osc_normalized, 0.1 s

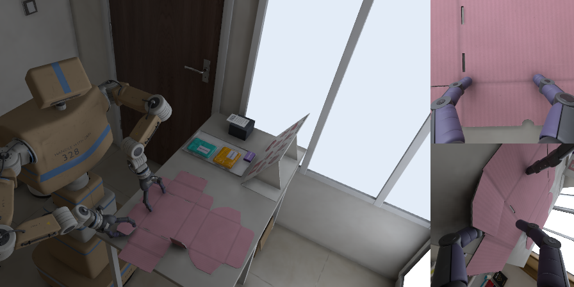R 416 -115 37, 47 56 -68, 44 52 73, 43, tips 0 -30 146, 0 30 147. L 416 90 18, 42 4 -91, 8 -100 -1, 100, tips 0 59 146, 0 -58 146. Base. Camera 1019 -741 1297, -29 69 -66, 88 47 10

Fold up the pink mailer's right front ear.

[0.004, 0.022, 0.056, 0.000, 0.000, 0.000, 0.31, 0.000, 0.000, 0.000, 0.000, 0.000, 0.000, 0.000, 0.000, 0.000, 0.000, 0.000, 0.000, -0.35, 0.000, 0.000, 0.000, 0.000, 0.000, 0.000, 0.000, 0.000, 0.000]
